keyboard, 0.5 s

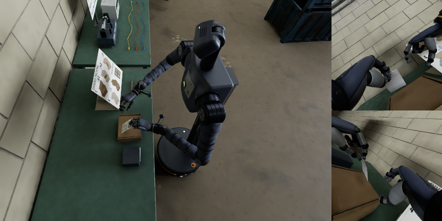R -222 1146 699, -41 74 -53, -45 -67 -58, 52, tips 15 13 124, 24 81 126, 6 80 125, -10 40 66, -21 39 60. L -156 1125 576, -85 52 13, 51 86 -8, 0, tips 15 -43 123, 23 -55 125, 7 -55 124, -10 -42 57, -22 -41 51. Base. Camera 1284, 6 85 52, 100 -7 0

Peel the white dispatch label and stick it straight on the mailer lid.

L> a10 r1 w25 j1
